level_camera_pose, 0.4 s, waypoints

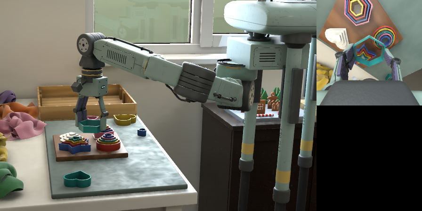R -196 440 1520, -1 100 -1, 85 0 -52, 74. Base. Camera 547, 1 24 97, 100 -2 0
R451610630499600499585500448074 B500500500

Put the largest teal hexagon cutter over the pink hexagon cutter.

R457611652500600500571500429068
